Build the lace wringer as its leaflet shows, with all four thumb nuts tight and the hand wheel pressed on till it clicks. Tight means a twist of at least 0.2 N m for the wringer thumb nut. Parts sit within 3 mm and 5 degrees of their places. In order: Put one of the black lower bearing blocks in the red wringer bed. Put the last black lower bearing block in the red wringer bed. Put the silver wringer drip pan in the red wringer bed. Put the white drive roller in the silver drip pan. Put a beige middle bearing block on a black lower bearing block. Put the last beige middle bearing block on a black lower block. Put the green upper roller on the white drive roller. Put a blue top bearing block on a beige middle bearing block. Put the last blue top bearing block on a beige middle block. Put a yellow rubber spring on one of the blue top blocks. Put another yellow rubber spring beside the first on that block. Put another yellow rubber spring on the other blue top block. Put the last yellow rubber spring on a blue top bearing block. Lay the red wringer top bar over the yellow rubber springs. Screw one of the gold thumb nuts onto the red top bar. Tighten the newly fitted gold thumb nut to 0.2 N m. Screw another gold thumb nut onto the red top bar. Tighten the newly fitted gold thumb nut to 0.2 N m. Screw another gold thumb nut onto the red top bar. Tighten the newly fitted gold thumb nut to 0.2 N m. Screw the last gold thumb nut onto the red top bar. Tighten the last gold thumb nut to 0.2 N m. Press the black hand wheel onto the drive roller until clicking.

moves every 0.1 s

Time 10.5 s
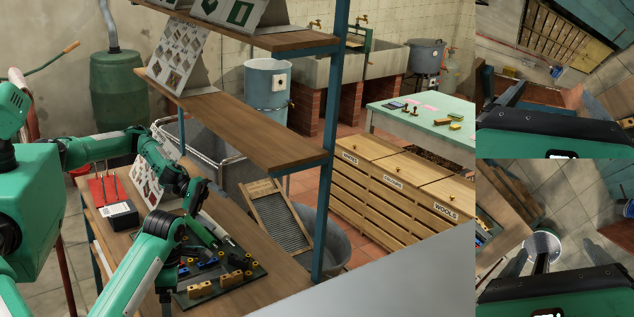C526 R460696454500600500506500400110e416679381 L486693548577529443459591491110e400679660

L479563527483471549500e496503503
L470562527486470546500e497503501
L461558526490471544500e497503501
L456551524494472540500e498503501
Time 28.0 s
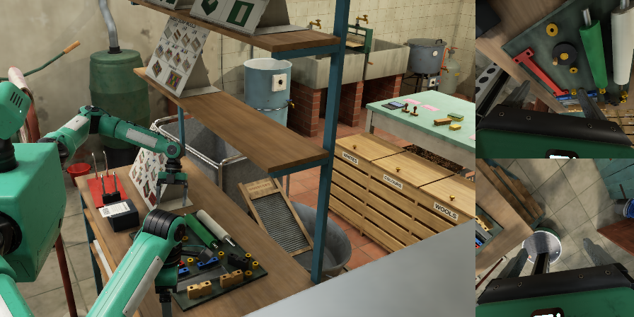C526 R460696454500600500506500400110e416679381 L436739632495588453599500489094e351667679

L539507468500508500500e553524490
L540506467500508499500e552520487
L540506467501508499500e553519483
L539507468501508500500
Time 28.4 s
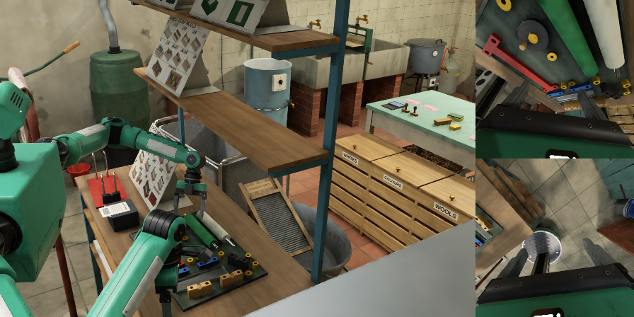C526 R460696454500600500506500400110e416679381 L454742618488588455597501476094e374677673

L540507469500508499500
L540507468500508499500
L540507468500508499500
L540507468500508499500
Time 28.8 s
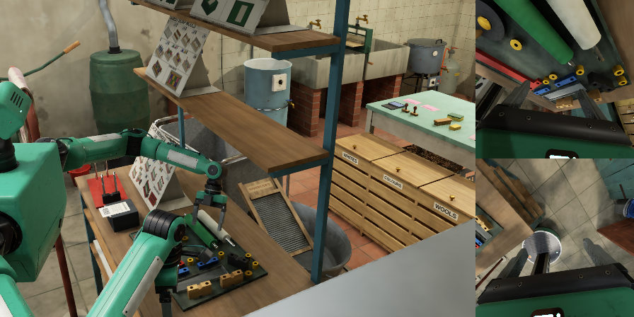C526 R460696454500600500506500400110e416679381 L473746605483588456593500464094e396684662

L540506468500508499500e549508461
L540507469501508500500e548506456
L539506470501508499500e545505453
L537506471500508499500e540504451
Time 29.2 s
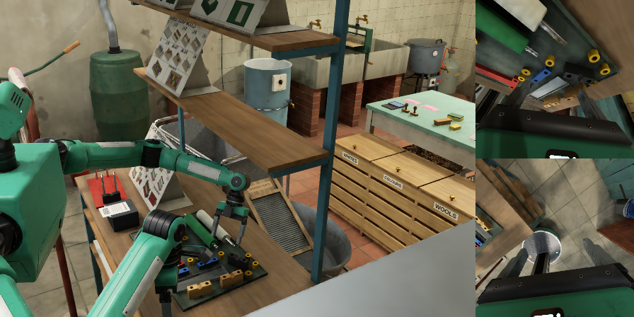C526 R460696454500600500506500400110e416679381 L491749591477588459588501453094e416687643

L531505476500506499500e533502455
L521504483501504499500
L511501491501502499500
L503500497500501499500
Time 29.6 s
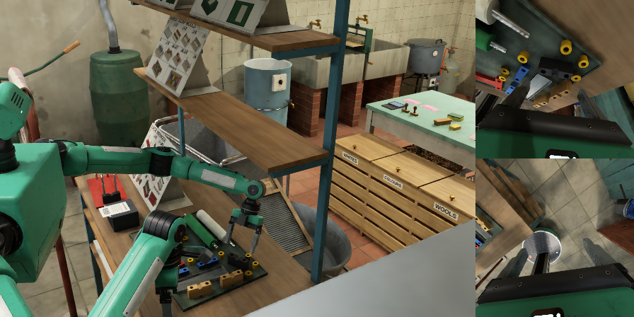C526 R460696454500600500506500400110e416679381 L502751582474588461584501446094e427688629

hold
hold
hold
hold
L499499501
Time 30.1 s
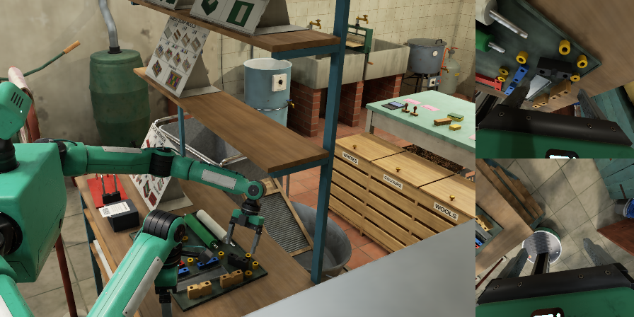C526 R460696454500600500506500400110e416679381 L502751582475589461584500446094e427688629

L499499502
L498499502
hold
hold
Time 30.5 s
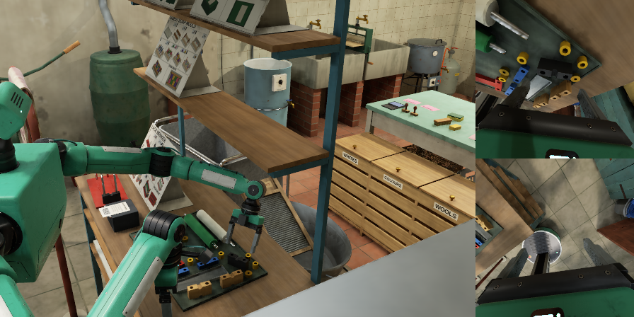C526 R460696454500600500506500400110e416679381 L502751583475589461584500446094e427688629

L499501500
L497510500
L495520500500499500500
L496526500
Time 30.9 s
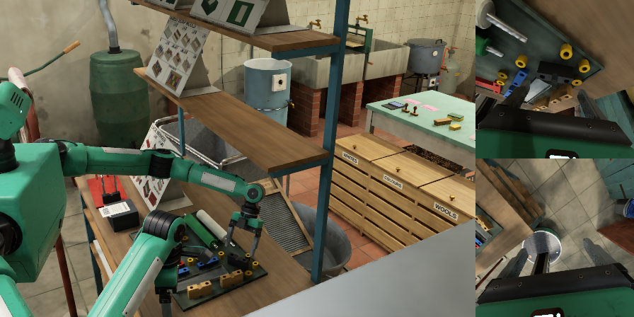C526 R460696454500600500506500400110e416679381 L501756583475589461585500447094e426690628

L497526500
L498519499499500500500
L498512500
L499505500
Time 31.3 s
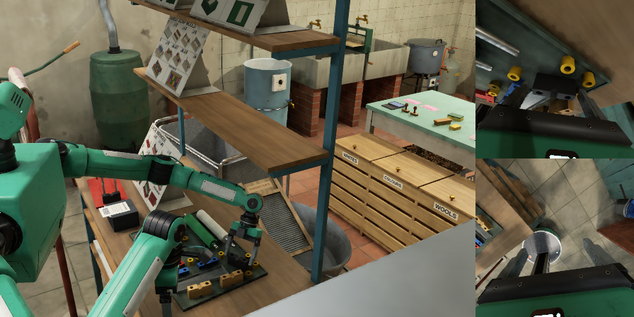C526 R460696454500600500506500400110e416679381 L501765583475588460585500447094e426695626

hold
hold
L498498500500500500460
L498498501500500500460
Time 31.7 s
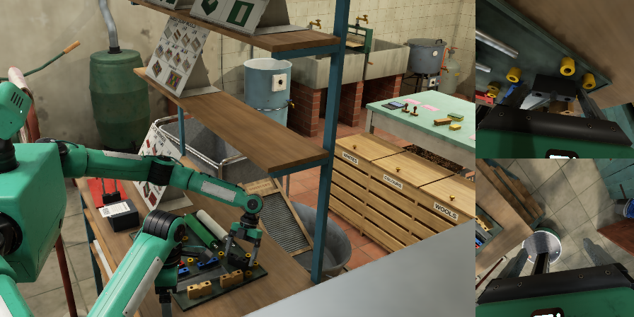C526 R460696454500600500506500400110e416679381 L501766583475588460585500447093e426695625

L499499501500500500460
L499499500500500500490
L499499500500500500490
L499499500500500500490
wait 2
L498499500
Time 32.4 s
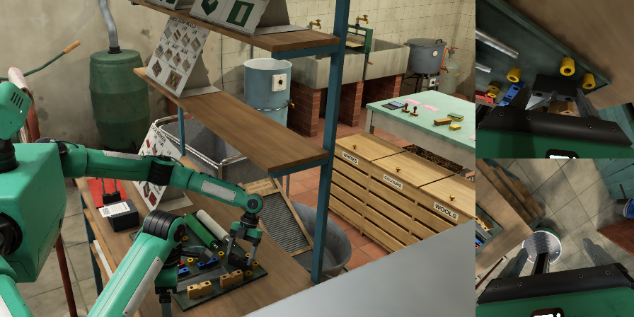C526 R460696454500600500506500400110e416679381 L501766583475588460585500447079e426695625

hold
hold
L499490500
L499479500
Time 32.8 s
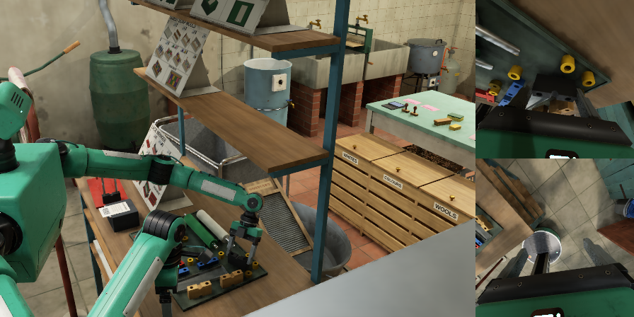C526 R460696454500600500506500400110e416679381 L501763583475588460585500447079e426694626

L499464501e502482508
L498453501
L498447501
L495449504500501500500
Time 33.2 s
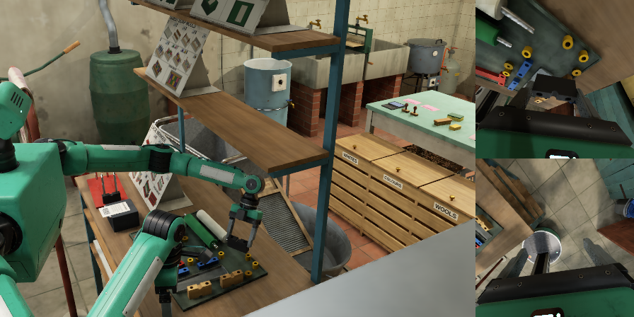C526 R459696454500600500506500400110e416679381 L501746583475588460585500447079e425686632

L483458513500506500500
L470470524500512501500e485484525
L461482533500515501500
L458491536499516501500
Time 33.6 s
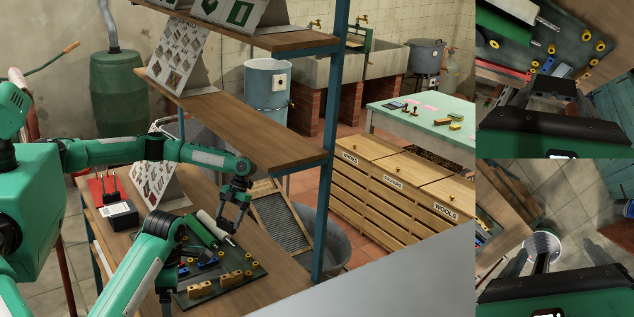C526 R460696454500600500506500400110e416679381 L487731594469589466574500433079e418679644

L456496536499516501500
L457496536500517500500
L457495536500517500500
L456495537500517501500
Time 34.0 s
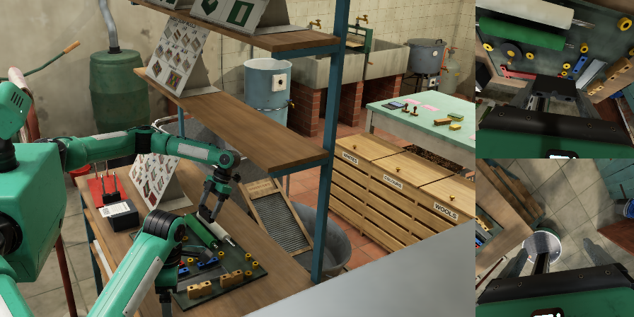C526 R460696454500600500506500400110e416679381 L468730610461589475555500416079e405678657

L457495537500517501500
L457495536500517501500e470492521
L457496536500517501500e469490520
L457496537500517501500
